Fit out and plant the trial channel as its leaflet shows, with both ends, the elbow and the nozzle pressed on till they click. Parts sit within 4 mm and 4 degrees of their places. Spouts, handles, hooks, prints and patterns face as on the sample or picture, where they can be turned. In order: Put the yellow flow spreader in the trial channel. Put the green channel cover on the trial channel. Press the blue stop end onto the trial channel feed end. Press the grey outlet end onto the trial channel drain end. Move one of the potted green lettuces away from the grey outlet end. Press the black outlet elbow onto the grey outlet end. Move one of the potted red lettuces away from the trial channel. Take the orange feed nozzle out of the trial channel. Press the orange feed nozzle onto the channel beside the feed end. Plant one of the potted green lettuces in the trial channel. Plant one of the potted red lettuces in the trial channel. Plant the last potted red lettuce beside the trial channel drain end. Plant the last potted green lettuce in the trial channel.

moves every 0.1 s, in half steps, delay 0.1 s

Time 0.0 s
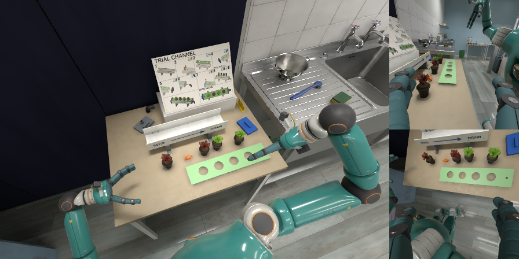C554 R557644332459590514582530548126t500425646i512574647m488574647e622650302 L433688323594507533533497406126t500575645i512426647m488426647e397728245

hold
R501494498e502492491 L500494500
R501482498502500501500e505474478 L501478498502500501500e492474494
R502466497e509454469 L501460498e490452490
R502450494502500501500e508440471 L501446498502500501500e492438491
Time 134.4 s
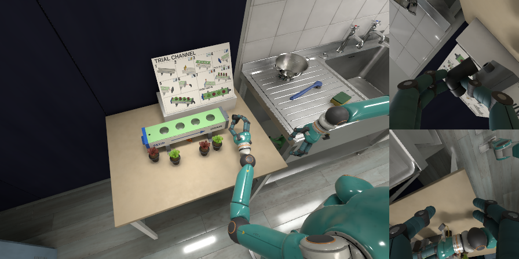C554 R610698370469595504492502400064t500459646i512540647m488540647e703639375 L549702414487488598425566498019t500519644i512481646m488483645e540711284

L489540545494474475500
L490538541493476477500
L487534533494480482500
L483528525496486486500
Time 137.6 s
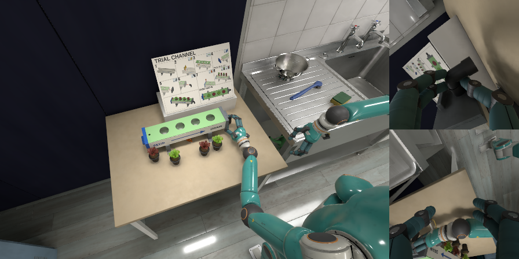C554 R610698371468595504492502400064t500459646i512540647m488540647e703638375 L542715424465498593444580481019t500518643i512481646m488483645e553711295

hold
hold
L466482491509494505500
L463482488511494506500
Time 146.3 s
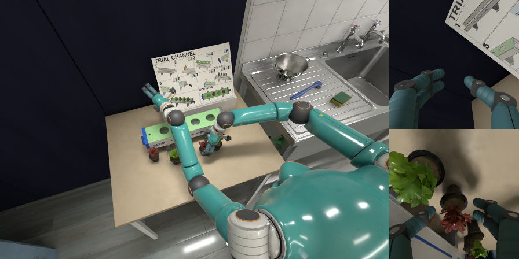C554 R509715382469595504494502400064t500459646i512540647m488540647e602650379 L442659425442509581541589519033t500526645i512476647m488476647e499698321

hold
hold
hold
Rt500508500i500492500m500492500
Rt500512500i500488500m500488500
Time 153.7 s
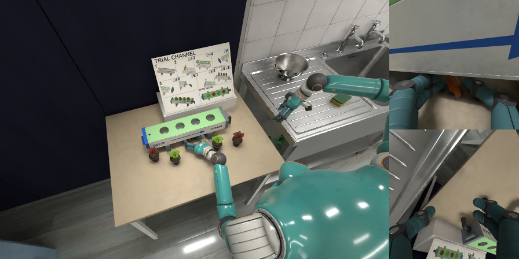C554 R602688411471595513456499410064t500459645i512540647m488540647e688630377 L486729401437531571578527557031t500525645i512477646m488476647e530724285

hold
Lt500497500i500503500m500504500
Lt500496500i500504500m500505500
Lt500496500m500505500
Lt500496500i500504500m500505500
Lt500496500i500504500m500505500
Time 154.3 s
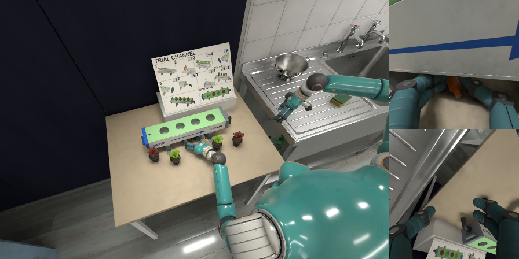C554 R602688411471595513456499410064t500459645i512540647m488540647e688630377 L486729401437531571578527556024t500521645i512480646m488480647e530724286

Lt500496500m500505500
Lt500496500i500504500m500505500
Lt500496500i500504500m500505500
Lt500501500m500500499
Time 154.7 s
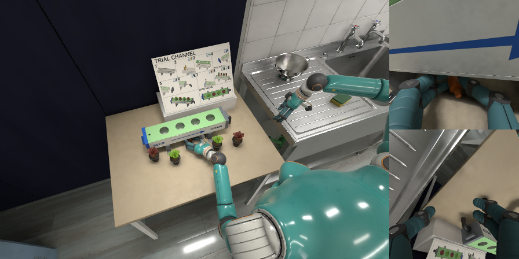C554 R602688411471595513456499410064t500459645i512540647m488540647e688630377 L486729401437531571578527556016t500517645i512484646m488484647e530724286

Li500504500m500500499
Li500504500
Li500504500
Li500504500
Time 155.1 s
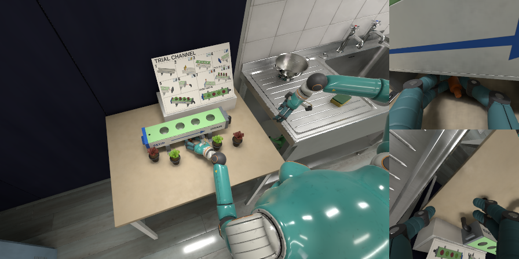C554 R602688411471595513456499410064t500459645i512540647m488540647e688630377 L486729401437531571578527556014t500518645i512488646m488484647e530724286

Li500504500
Li500504500
Li500504500
Lt500496499i500502499m500503499
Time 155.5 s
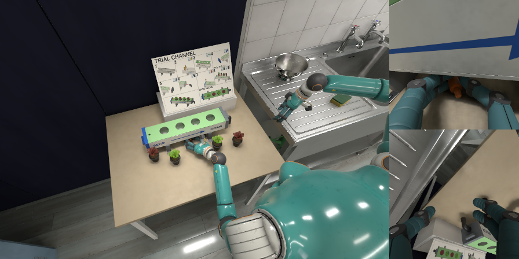C554 R602688411471595513456499410064t500459645i512540647m488540647e688630377 L486729401437531571578527556012t500518645i512493646m488484647e530724286

Lt500491497i500505498m500507498
L501500498t500487495i500507496m500511496
L506498492
L514496483t500491497m500512496
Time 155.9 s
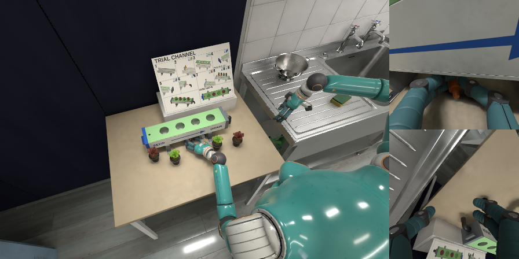C554 R602688411471595513456499410064t500459645i512540647m488540647e688630377 L486729401437531571578527556005t500514644i512498644m488485646e530724285

L525492472m500513495
L534490463i500501500
L537488457m500514495
L535488459e523502462
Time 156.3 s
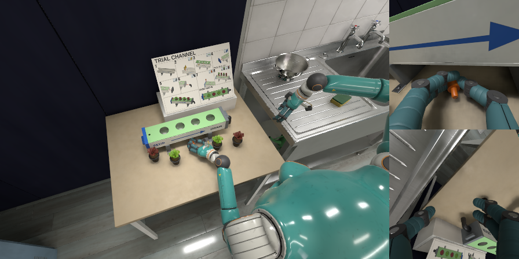C554 R602688411471595513456499410064t500459645i512540647m488540647e688630377 L491728396438531572578527556003t500513644i512501643m488484647e535725280

L523492475
hold
hold
hold
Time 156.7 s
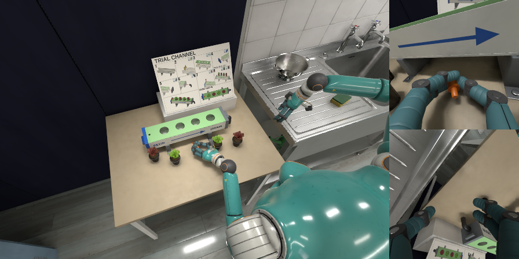C554 R602688411471595513456499410064t500459645i512540647m488540647e688630376 L496726390438531572578527556003t500513644i512501643m488484647e538725275

L501490470502508504500
L508482442504516508500
L529482431504524511500e475500403
L553484440505530509500e471494402
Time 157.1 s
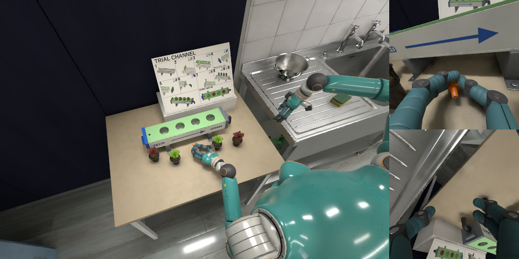C554 R602688411471595513456499410064t500459645i512540647m488540647e688630377 L497725384441529575580529552003t500513644i512501643m488484647e536725267

L570490454507534508500e470490412
L575494470506536505500i500502499m500515494
L576500479506536502500
L576500482504538501500
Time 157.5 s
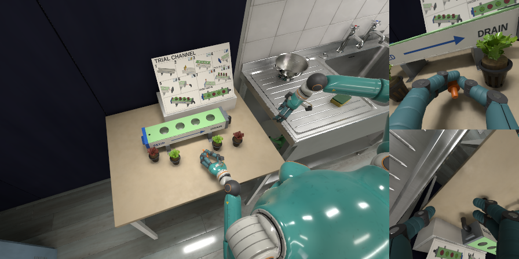C554 R602688411471595513456499410064t500459645i512540647m488540647e688630377 L511722374460522589589532532003t500513644i512501643m488484647e530724248

L579500484501538498500
L584498485498536499500e446488485
L588496489497534498500e452492500
L590494493494530495500e463498514
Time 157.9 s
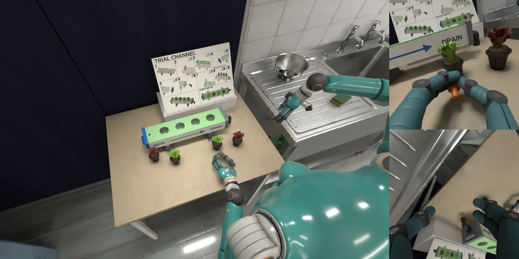C554 R602688411471595513456499410064t500459645i512540647m488540647e688630376 L530722370485521597595531508002t500513644i512502643m488484647e521721241

L578496496491522495500e481504521
L558496498491512498500e495506522
L531498499496506499500
L510498500
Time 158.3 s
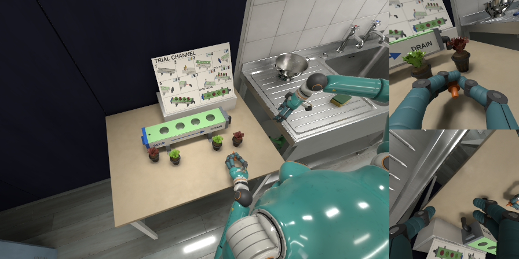C554 R602688411471595513456499410064t500459645i512540647m488540647e688630377 L546722369501527596595529490002t500513644i512502643m488484647e516721245

hold
hold
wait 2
B500502499
B500506497
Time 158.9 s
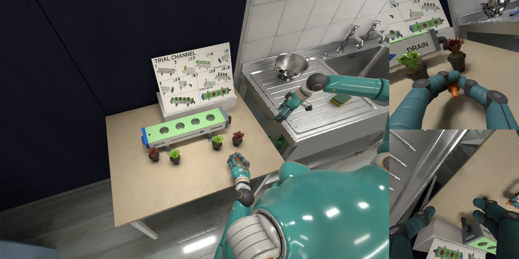C554 R602688411471595513456499410064t500459645i512540647m488540647e688630376 L548721369503527596595529489002t500513644i512502643m488484647e516721246

B500510495
Lt500493498i500501500m500516494 B500514493
L498500499 B501518491
B501522490
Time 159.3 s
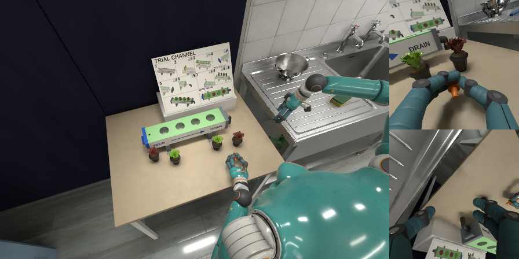C554 R600688410471595513455499411064t500459645i512540647m488540647e685630374 L545721368504527596595529488002t500513644i512502643m488485647e512721245

B501525488
Lt500491497i500501500 B501527487
B501530485
B501533484
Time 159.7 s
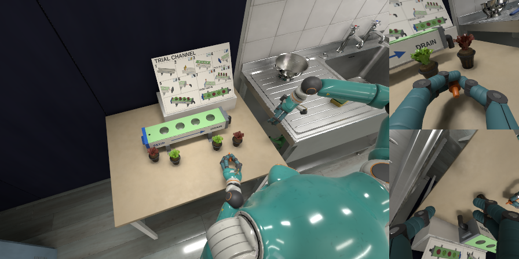C554 R594688407472595514452499412064t500459645i512540647m488540647e678630368 L538721367507527596595529485003t500514645i512502643m488485647e501721245

B502535483
B502536482
B502537481
B501538481
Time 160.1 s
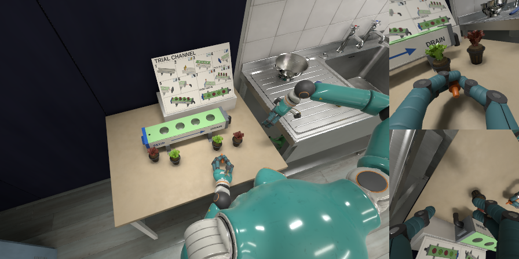C554 R586688402472595516447499415064t500459645i512540647m488540647e668630359 L528721365512527595594529480002t500514645i512503643m488485647e484721246

B501538482
B502538482
B502537482
B502536482
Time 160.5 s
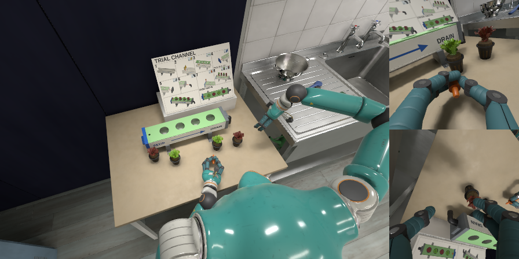C554 R576688398473595517443499418064t500459645i512540647m488540647e656630350 L517721364518527595592529475002t500514645i512503643m488485647e466721248

B501534483
B501532484
B501529485
B501527487
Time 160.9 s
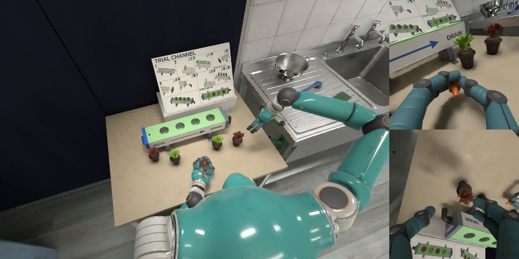C554 R568688394474595519439499421064t500459645i512540647m488540647e645630342 L506721364523527594591529470002t500514645i512503643m488485647e450721250

B501524489
B501521490
B501517491
R502500501 B500513493
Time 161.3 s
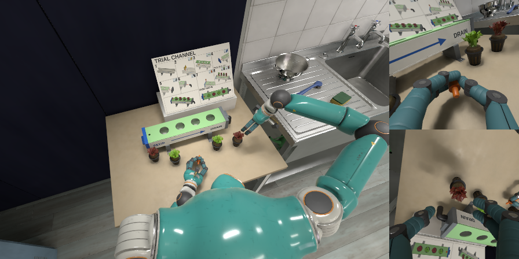C554 R561688392475595520436499423064t500459645i512540647m488540647e637630337 L499721364526527593590529466002t500514645i512503643m488485647e438721252

B500509496
B500505498
hold
hold
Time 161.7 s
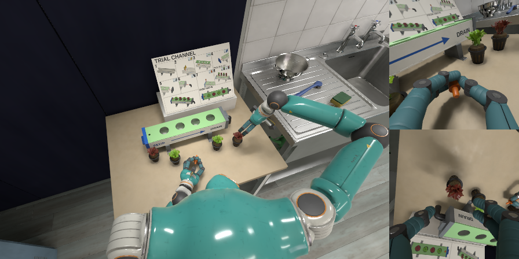C554 R559688391475595520435499424064t500459645i512540647m488540647e633630336 L496721364527527592589529465002t500514645i512503643m488485647e434721253

L521502496496500502500
L539504493493502502500
L541510494493502502500
L531516497494500501500
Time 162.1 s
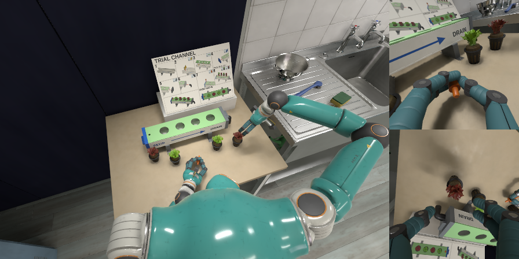C554 R559688391475595520435499424064t500459645i512540647m488540647e634630336 L500722363528530591589529464002t500514645i512503643m488485647e437722254

L517514498
hold
L500500500
hold
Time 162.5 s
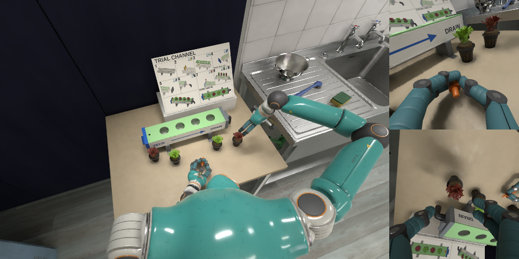C554 R559688391475595520435499424064t500459645i512540647m488540647e633630336 L504724363528532591589528463002t500514645i512503643m488485647e441723254

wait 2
L498502499i500501499m500516493
L494504498499504502500
L491506498499504504500
L491508498499504504500
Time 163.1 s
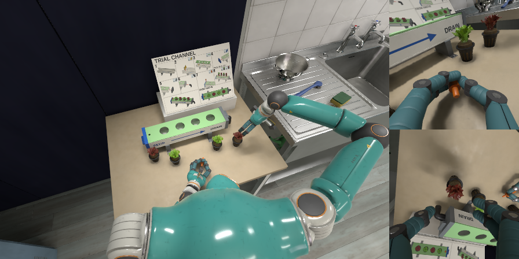C554 R559688391475595520435499424064t500459645i512540647m488540647e633630335 L504725362529533590588529462002t500514645i512503643m488485647e440723254

L496510499
L500510500
L501512498e496500499
L500512500
